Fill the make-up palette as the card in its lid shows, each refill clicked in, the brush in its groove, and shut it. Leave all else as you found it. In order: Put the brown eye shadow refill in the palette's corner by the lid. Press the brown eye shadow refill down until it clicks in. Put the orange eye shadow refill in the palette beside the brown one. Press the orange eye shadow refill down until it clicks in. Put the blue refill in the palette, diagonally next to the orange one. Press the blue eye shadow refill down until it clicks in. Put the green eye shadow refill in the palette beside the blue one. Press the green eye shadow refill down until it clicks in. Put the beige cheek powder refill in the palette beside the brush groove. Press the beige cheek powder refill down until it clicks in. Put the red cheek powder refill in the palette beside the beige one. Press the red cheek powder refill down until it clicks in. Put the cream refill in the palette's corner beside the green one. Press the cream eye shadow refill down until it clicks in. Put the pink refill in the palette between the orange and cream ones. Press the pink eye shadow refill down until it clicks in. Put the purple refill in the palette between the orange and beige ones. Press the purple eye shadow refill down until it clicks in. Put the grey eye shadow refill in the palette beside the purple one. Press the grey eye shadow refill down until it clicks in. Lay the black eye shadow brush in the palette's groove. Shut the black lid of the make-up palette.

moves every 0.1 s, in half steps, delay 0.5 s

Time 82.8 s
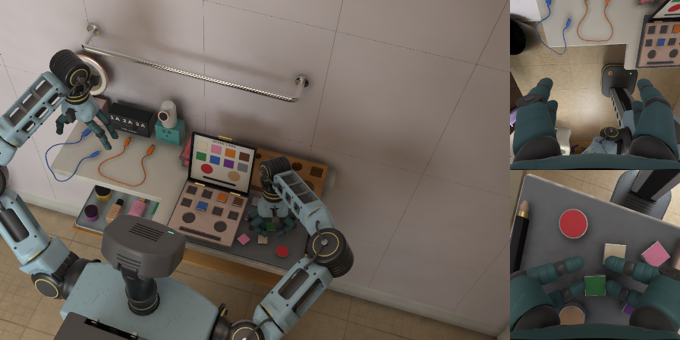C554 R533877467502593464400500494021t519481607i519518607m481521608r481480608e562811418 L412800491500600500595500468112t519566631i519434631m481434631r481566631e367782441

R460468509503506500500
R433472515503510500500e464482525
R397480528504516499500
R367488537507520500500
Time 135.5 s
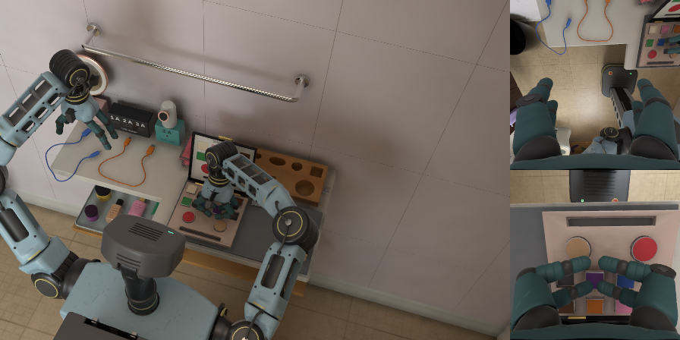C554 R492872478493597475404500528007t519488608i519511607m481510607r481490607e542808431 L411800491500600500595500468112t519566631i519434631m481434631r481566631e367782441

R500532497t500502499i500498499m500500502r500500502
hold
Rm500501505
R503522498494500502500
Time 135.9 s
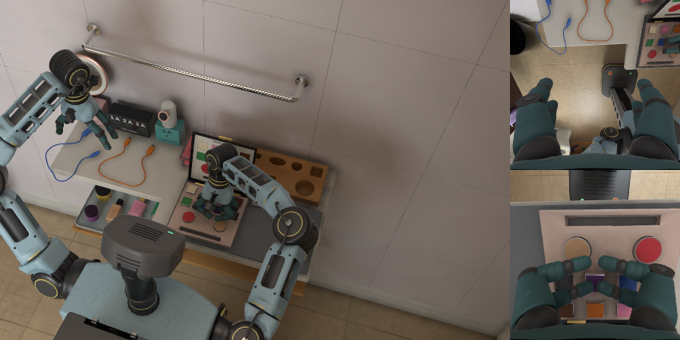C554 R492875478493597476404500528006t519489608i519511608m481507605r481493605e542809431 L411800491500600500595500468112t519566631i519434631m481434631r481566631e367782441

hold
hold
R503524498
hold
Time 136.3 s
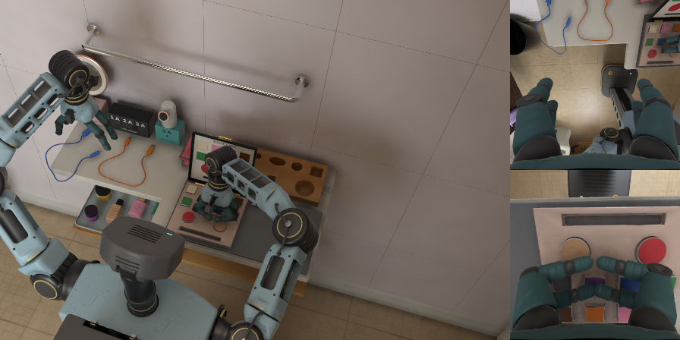C554 R492876478494597478404500528002t519491607i519509607m481506601r481493601e542809431 L411800491500600500595500468112t519566631i519434631m481434631r481566631e368782441

R502526499r500499506
Rm500502506
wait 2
R503500498
R503478498
R503460498i500499500
R504450492t500499502i500502502m500504504r500496504
R510452483498496501500i500502502m500503503r500497503
R517464476500488500500t500493501i500508502m500508502r500492502
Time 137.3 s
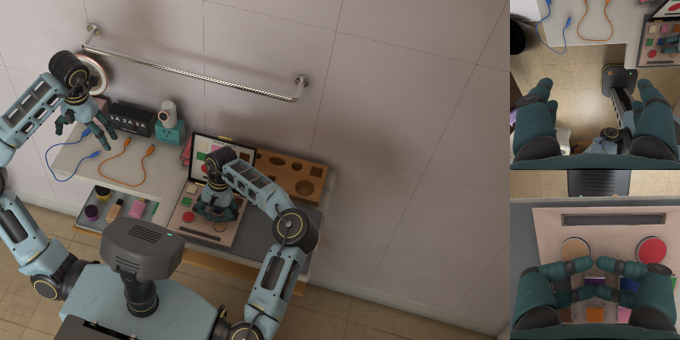C554 R492876478493597478404500528002t519491607i519509607m481506601r481493601e542810431 L411800491500600500595500468112t519566631i519434631m481434631r481566631e368782441

R532476473502470499500t500484501i500516502m500516502r500484502
R547486472502450499500t500486501
R562492481504424499500
R576496493506400501500
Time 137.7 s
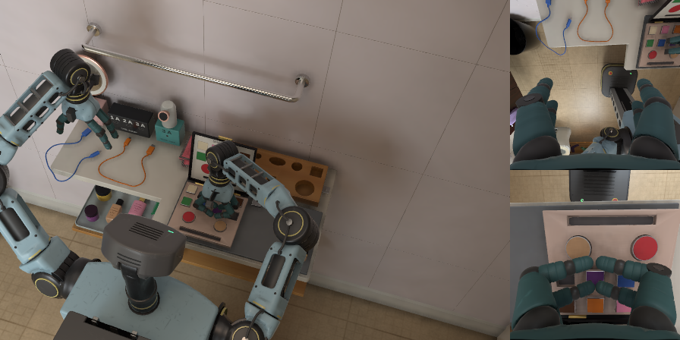C554 R493870478493597475404500528003t519490608i519509608m481509607r481491607e543807430 L411800492500600500595500468112t519566631i519434631m481434631r481566631e367782441

R587500517507382503500
R595502538507372503500e525510487
R592502558507372503500
R585502565507380503500
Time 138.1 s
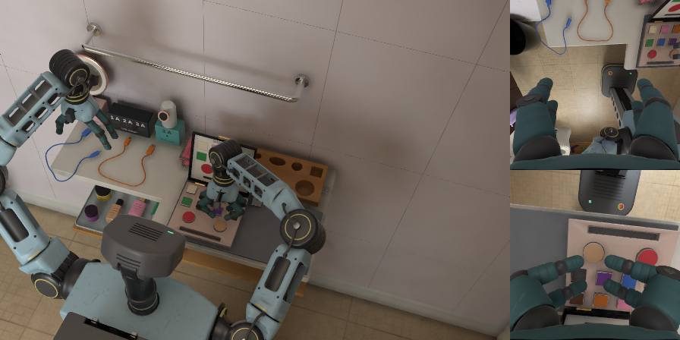C554 R499866473498597476400500506031t519476610i519523610m481523610r481477610e548805426 L411800491500600500595500468112t519566631i519434631m481434631r481566631e367782441

R569508564505400504500
R553518555504422502500
R534530538503448500500
R518538522503470500500
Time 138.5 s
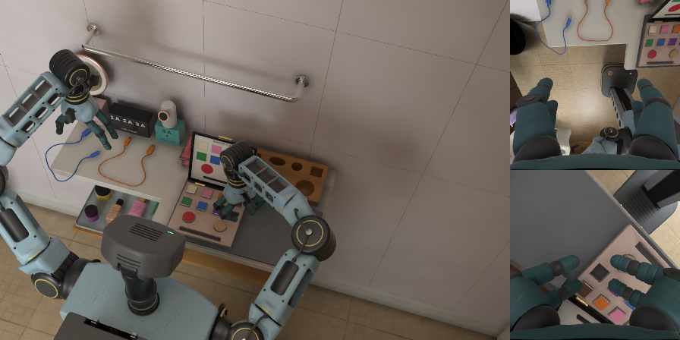C554 R515865478511598484422499438035t519475610i519526610m481526610r481475610e553807423 L411800491500600500595500468112t519566631i519434631m481434631r481566631e367782441

R509536509
R502528503
R500516500
R499508498
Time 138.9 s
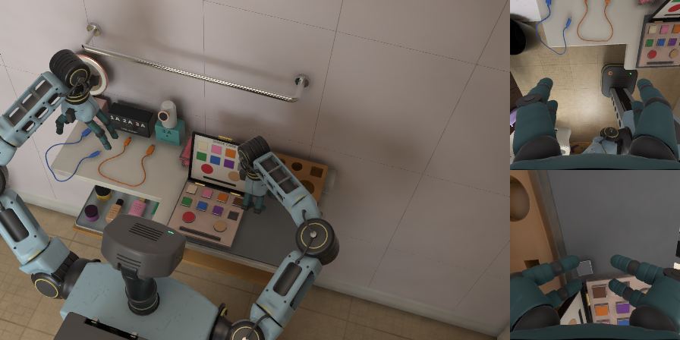C554 R527868489515599494471499404035t519475610i519526610m481526610r481475610e554811424 L412800491500600500595500468112t519566631i519434631m481434631r481566631e367782441

hold
hold
hold
R500506497
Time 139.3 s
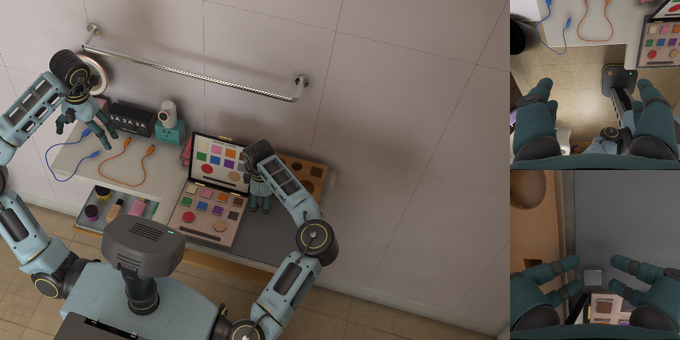C554 R529874491515599496479499402035t519475610i519526610m481526610r481475610e555813425 L412800491500600500595500468112t519566631i519434631m481434631r481566631e367782441

R500514497500498500500
R500516497
R500512497
R499506496
R500502493
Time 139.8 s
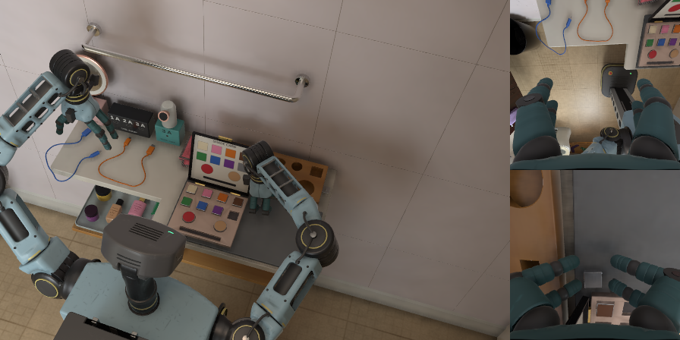C554 R528874491515599497479500402035t519475610i519526610m481526610r481475610e555813425 L411800491500600500595500468112t519566631i519434631m481434631r481566631e367782441

R498500487
R497498482
R497498478
R497496478
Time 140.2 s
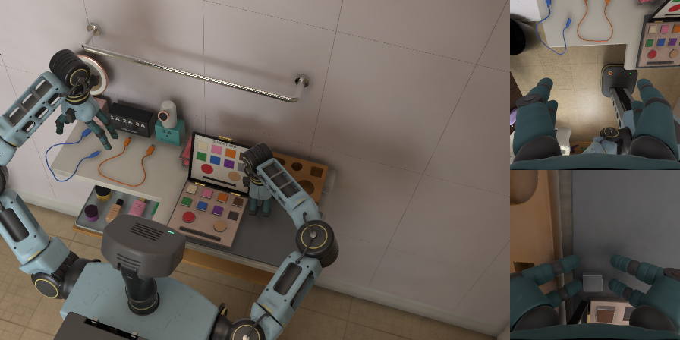C554 R528877491515599497480500402035t519475610i519526610m481526610r481475610e555814425 L412800491500600500595500468112t519566631i519434631m481434631r481566631e367782441

R497492485
R499488496
R501486502
R502486503
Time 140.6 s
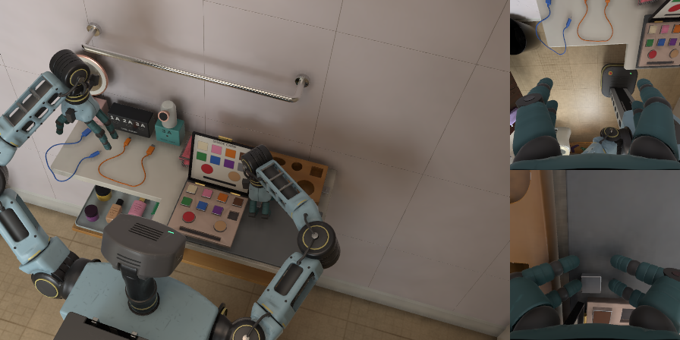C554 R528877489515599497480500402035t519475610i519526610m481526610r481475610e557814424 L411800491500600500595500468112t519566631i519434631m481434631r481566631e367782441

R501490502
hold
hold
R502498499
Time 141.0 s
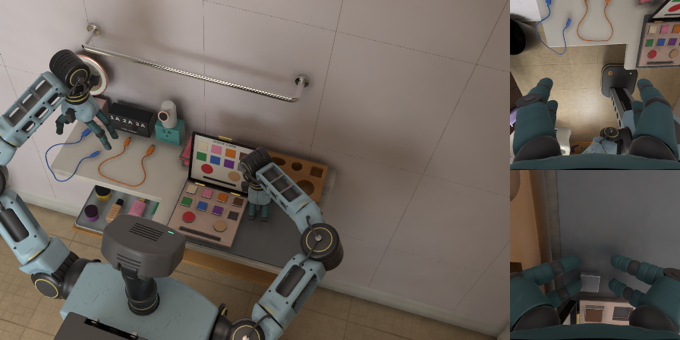C554 R528876487515599497480500402035t519475610i519526610m481526610r481475610e557813423 L411800491500600500595500468112t519566631i519434631m481434631r481566631e367782441

hold
R502500499500502500500
R500500500500508500500
R501504502500516500500
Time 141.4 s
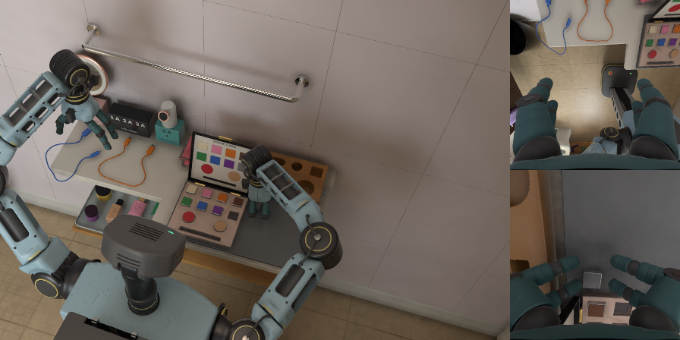C554 R528874488515599497480500402035t519475610i519526610m481526610r481475610e557813423 L411800491500600500595500468112t519566631i519434631m481434631r481566631e367782441

R501510502500516500500
R503518500502514499500
R502520499
R500516497t500504499i500496499m500496499r500504499
R500510497
Rm500496499r500504499
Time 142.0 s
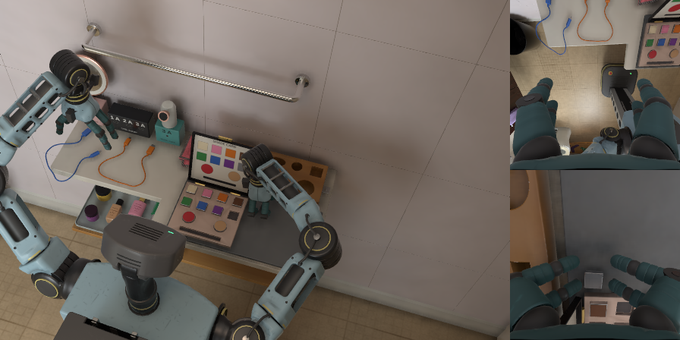C554 R528875488515599495474499403035t519475610i519526610m481526610r481475610e556813424 L411800491500600500595500468112t519566631i519434631m481434631r481566631e367782441

Rt500502500i500497500
Rt500502499i500496498m500497499r500503499
Rt500503500i500497500m500497500r500503500
Rt500501499i500498499m500498499r500502499
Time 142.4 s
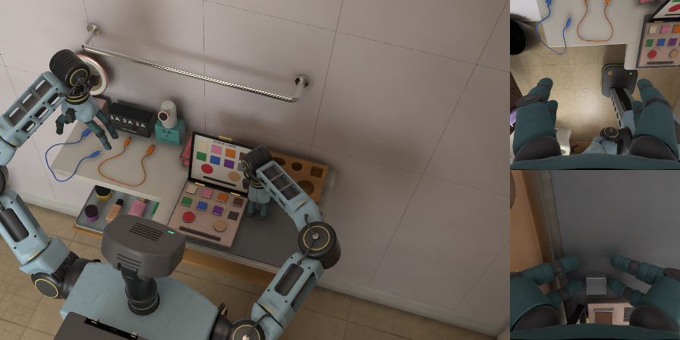C554 R528878488515599495469500405032t519476610i519524610m481524610r481476610e556815424 L412800491500600500595500468112t519566631i519434631m481434631r481566631e367782441

Rt500502499i500497498m500496498r500504498
R500496497
R498486497500504500500t500502499i500497498m500495498r500505498
R495472493500510500500
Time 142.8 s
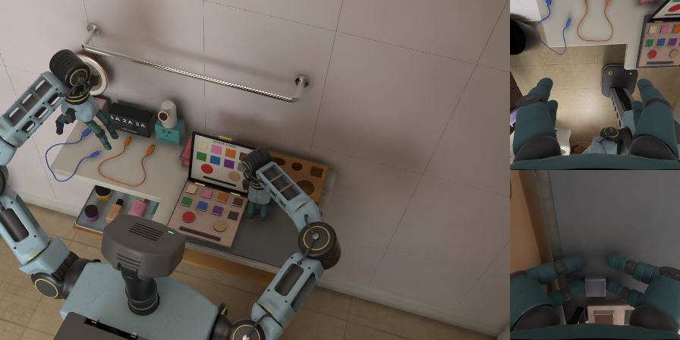C554 R528878488515599495469500405024t519480609i519520609m481521609r481479609e556815424 L411800491500600500595500468112t519566631i519434631m481434631r481566631e367782441

R486468488499528498500
R478470479499548498500t500499501i500502502m500498500r500501500e485480506
R465478471498572497500r500502500
R453484464497592495500m500498500r500502500
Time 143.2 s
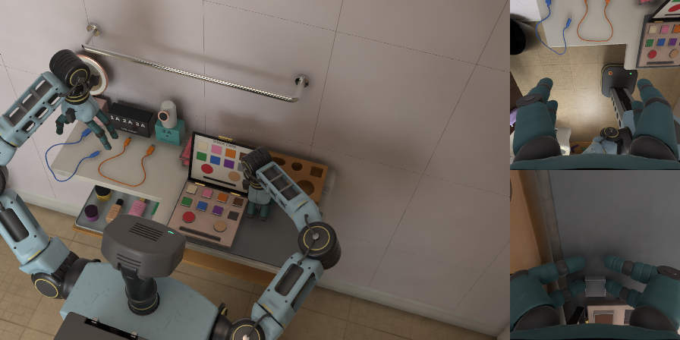C554 R528878488515599495469500405019t519482608i519517607m481520609r481480609e556814424 L412800491500600500595500468112t519566631i519434631m481434631r481566631e367782441

R443492460494610495500m500497500
R434496458492622496500t500500501r500503500
R434496461492622499500r500503499
R438498468492614499500m500496499r500504499
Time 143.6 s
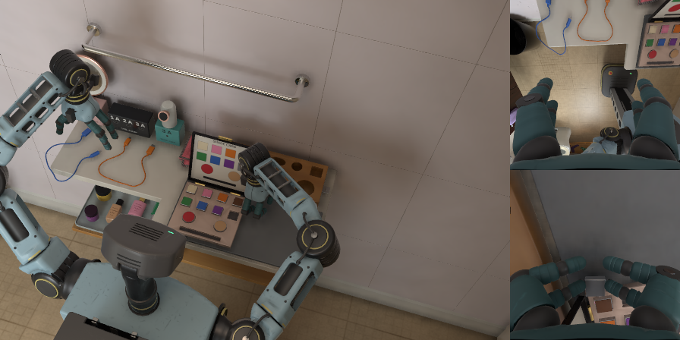C554 R524873485514599491445500417019t519482608i519517608m481520609r481480609e555811424 L411800491500600500595500468112t519566631i519434631m481434631r481566631e367782441

R448500475493594500500m500496498r500504498
R460502481494572502500e497494500
R474506487497548502500r500505498
R485508493498528504500m500495497r500505497
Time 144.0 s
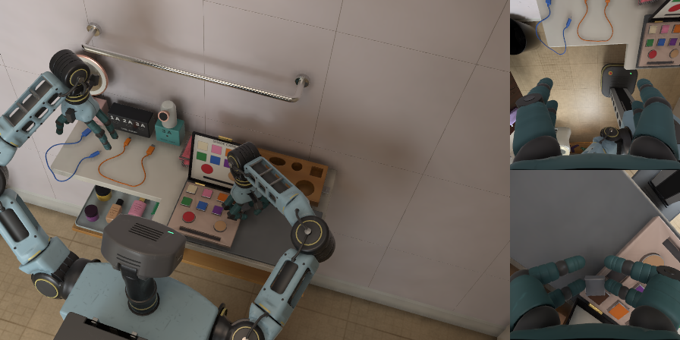C554 R513871478506598479404501474021t519482609i519518609m481520610r481480610e551809426 L411800491500600500595500468112t519566631i519434631m481434631r481566631e367782441

R495510496
R498508497r500505497
R500504497500500500500m500495497r500505497
hold
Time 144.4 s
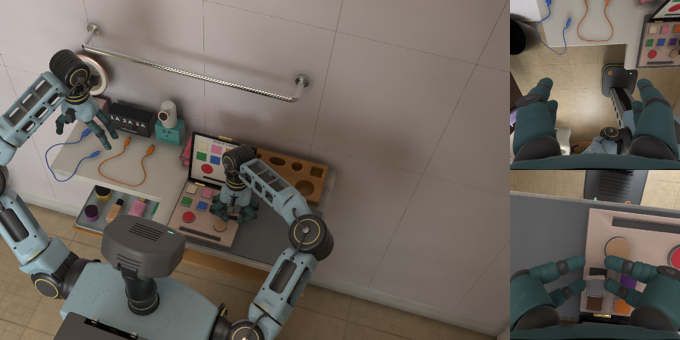C554 R504872474495597475403501523020t519482609i519518609m481520610r481480610e551808426 L411800491500600500595500468112t519566631i519434631m481434631r481566631e367782441

Rm500495496r500506496
Rm500494496
hold
R500500497
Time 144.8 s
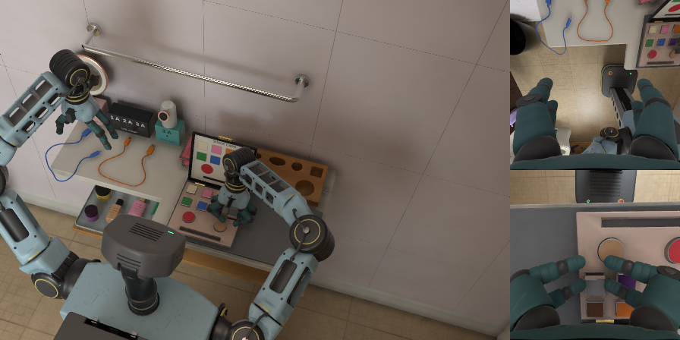C554 R504873474493597475404500528020t519482609i519518609m481520610r481480610e551809426 L411800491500600500595500468112t519566631i519434631m481434631r481566631e367782441

R500502497m500494496
R502504496r500506496
R502504499m500493496
Rt500494500i500506501m500499497r500501497
R501502502t500493501i500507502m500502498r500498498
R502500499i500506501m500503498r500498498
Rm500503499r500497499
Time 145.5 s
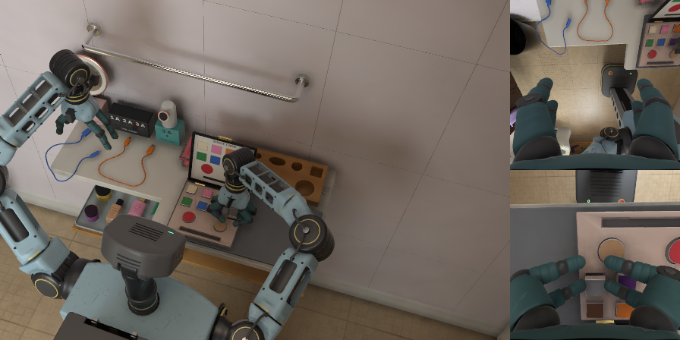C554 R504874474493597475404500528020t519482609i519518609m481520609r481481609e551809426 L411800491500600500595500468112t519566631i519434631m481434631r481566631e367782441

Rt500499500i500502500m500503500r500497500
Rm500503502r500497502
hold
R500490500m500502502r500498502
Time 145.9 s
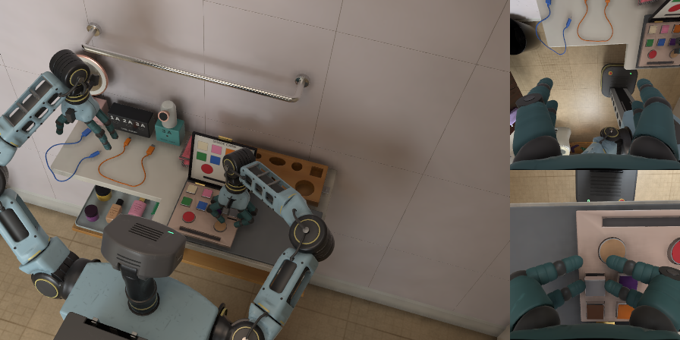C554 R504874474493597475404500528031t519476610i519523610m481521608r481479608e551809426 L411800491500600500595500468112t519566631i519434631m481434631r481566631e367782441

R500482500t500504499i500495499m500494500r500506500
R500484500t500511499i500489499m500488500r500512500
Rm500488500
Rt500506500i500495500m500496500r500504500
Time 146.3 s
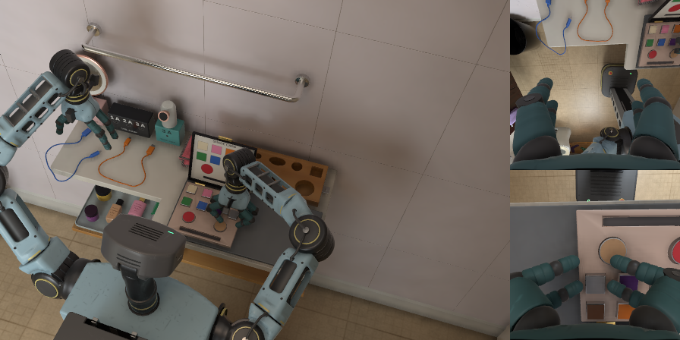C554 R504874474493597475404500528035t519475610i519526610m481524609r481476609e551809426 L411800491500600500595500468112t519566631i519434631m481434631r481566631e367782441

Rt500502498i500496498m500497498r500503498
Rt500505500i500495500m500496500r500504500
hold
Rt500500501i500500501m500500501r500500501
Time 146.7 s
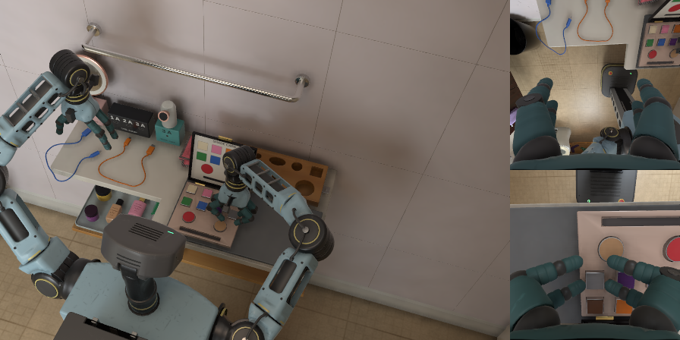C554 R504872475493597475404500528018t519483609i519518609m481516609r481484609e551809426 L411800491500600500595500468112t519566631i519434631m481434631r481566631e367782441

R500502497t500501499i500497499m500497499r500503499
R500514497t500501500i500498500m500499500r500501500
R502528496
R502534496
R502536496
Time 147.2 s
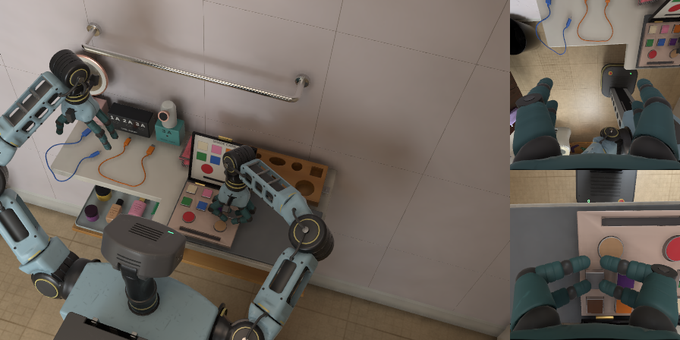C554 R504872475493597475404500528007t519489609i519512609m481511609r481488609e551809426 L411800491500600500595500468112t519566631i519434631m481434631r481566631e367782441

R503534498
Rm500503506r500498506
hold
Rm500503508r500498508
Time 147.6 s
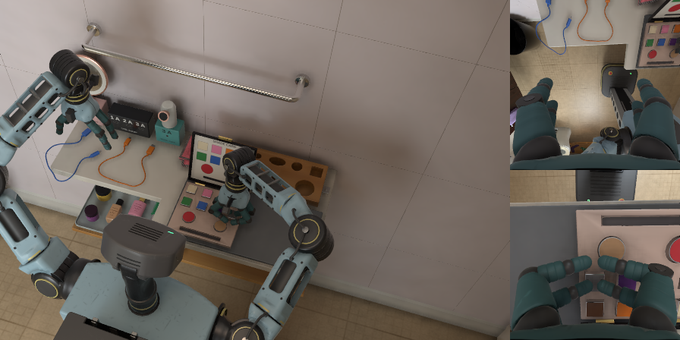C554 R504874475493597476404500528005t519489609i519511609m481509607r481491607e551810426 L411800491500600500595500468112t519566631i519434631m481434631r481566631e367782441

Rm500503509r500498509
R502522499m500503510r500498510
R502504499m500504510
R503486498m500504510r500497510
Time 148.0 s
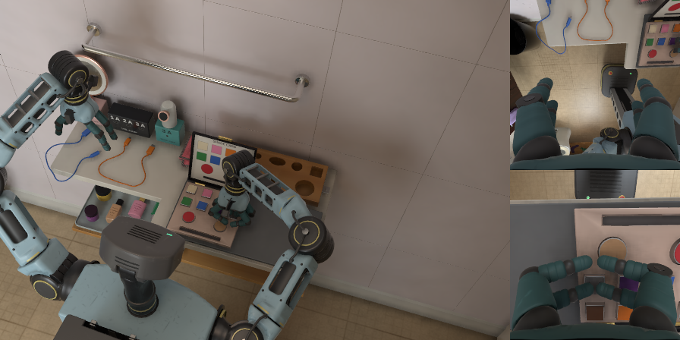C554 R504875475493597478404500528005t519489609i519510609m481509604r481491603e552810426 L411800491500600500595500468112t519566631i519434631m481434631r481566631e368782441

R508482497m500505509r500497509
R515484494497500500500r500496507
R534488486502498499500m500504504r500496504
R558490479506498498500t500495500i500505500m500506500r500493499
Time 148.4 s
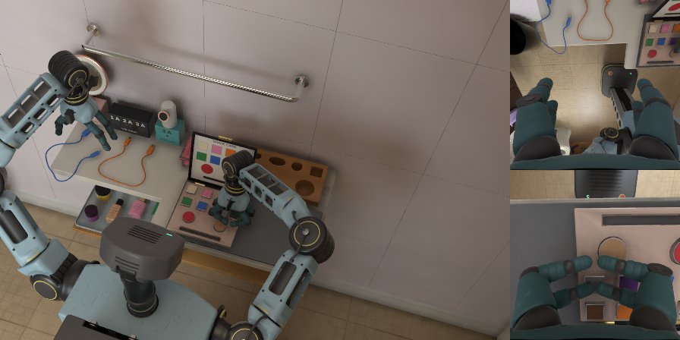C554 R504875475493597478404500528005t519489609i519510609m481509606r481491606e551809426 L411800491500600500595500468112t519566631i519434631m481434631r481566631e368782441

R591494473510498498500t500493500i500508500m500506496r500493495
R619498468515496497500i500507500m500504495r500495495
R642502462518496495500
R651502458520496493500m500501497r500499498
